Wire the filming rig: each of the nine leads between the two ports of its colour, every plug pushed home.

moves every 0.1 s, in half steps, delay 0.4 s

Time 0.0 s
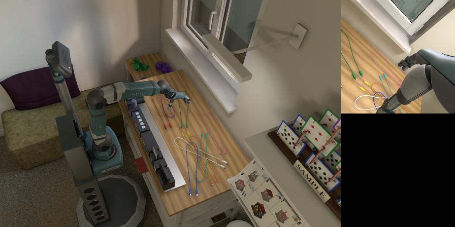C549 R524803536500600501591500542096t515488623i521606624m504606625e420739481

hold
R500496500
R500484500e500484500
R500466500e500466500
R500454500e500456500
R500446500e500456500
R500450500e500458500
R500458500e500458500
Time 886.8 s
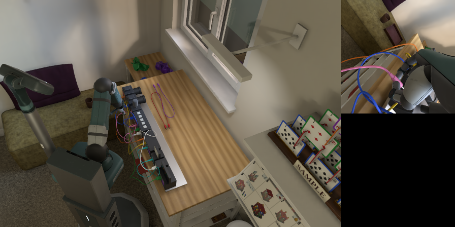C549 R429877581536593501458516589000t517534607i520554608m507545562e422748513

R517502507
R517500507500502500500
R514498507
R510500505500502500500t501510495i501491494
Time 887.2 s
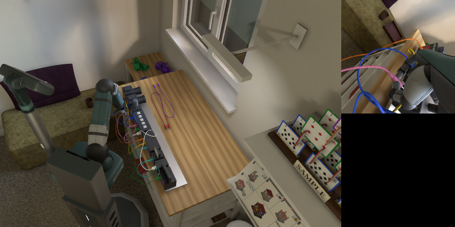C549 R431882583534594499462515591000t517534607i520554608m507545562e424751515

R505500503
hold
hold
hold
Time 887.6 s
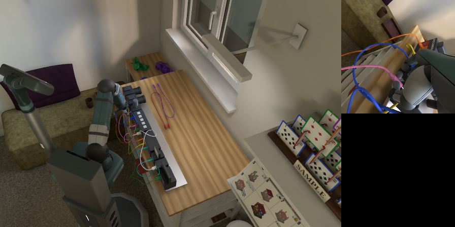C549 R434883584534594498464515592001t518534607i520554608m507546563e426752515

hold
hold
hold
hold
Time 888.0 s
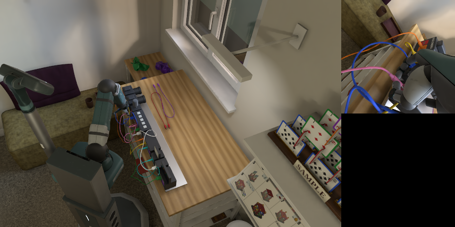C549 R435883585534594498464515592000t518535606i521554608m507546563e426752515

hold
hold
hold
hold
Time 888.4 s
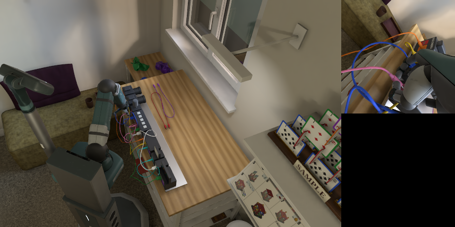C549 R435883585534594498464515592000t517535606i521554608m507546563e426752515

hold
hold
R500498500
R503498500
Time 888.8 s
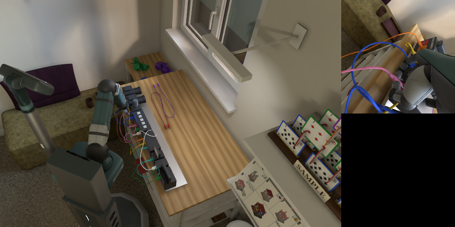C549 R435883585534594498464515592000t517535606i521554608m507546563e426752515

R504498502
R504498502500502500500
R503498500
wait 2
R503500500
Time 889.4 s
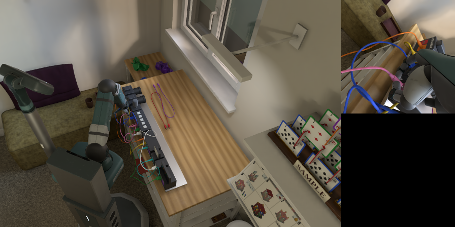C549 R436882585534594498465515592000t517535606i521554608m507546563e426752515

hold
R503500500
hold
R503500500
R504500502
